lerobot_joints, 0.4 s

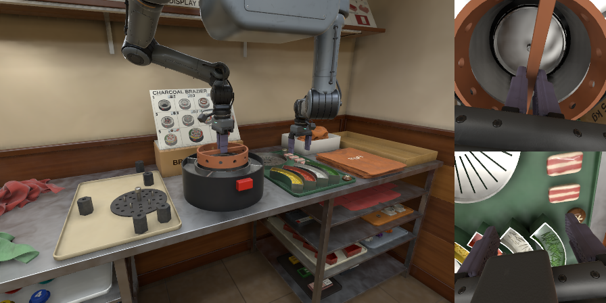R joints -11 -7 34 100 -8 -86 -28, 300 -420 103, 0 0 -100, 2 -100 0, 94. L joints 66 10 -113 108 -71 -31 100, 245 22 181, 0 0 -100, 100 3 0, 14. Torso joints 739. Base. Camera -564 373 448, 87 -40 -30, -42 -91 -1
{"right_j1.pos": -11.1, "right_j2.pos": -6.9, "right_j3.pos": 34.3, "right_j4.pos": 99.6, "right_j5.pos": -8.3, "right_j6.pos": -86.4, "right_j7.pos": -28.0, "right_grip.pos": 100, "left_j1.pos": 65.6, "left_j2.pos": 10.2, "left_j3.pos": -113.1, "left_j4.pos": 108.4, "left_j5.pos": -71.5, "left_j6.pos": -31.2, "left_j7.pos": 100.0, "left_grip.pos": 15, "t1.pos": 738.6, "forward.pos": 0.0, "left.pos": 0.0, "turn_left.pos": 0.0}

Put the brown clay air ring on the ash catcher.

{"right_j1.pos": -11.1, "right_j2.pos": -6.9, "right_j3.pos": 34.3, "right_j4.pos": 99.6, "right_j5.pos": -8.3, "right_j6.pos": -86.4, "right_j7.pos": -28.0, "right_grip.pos": 100, "left_j1.pos": 61.4, "left_j2.pos": 9.9, "left_j3.pos": -115.7, "left_j4.pos": 101.6, "left_j5.pos": -65.4, "left_j6.pos": -33.4, "left_j7.pos": 92.8, "left_grip.pos": 0, "t1.pos": 738.6, "forward.pos": -0.2, "left.pos": 0.2, "turn_left.pos": 0.0}
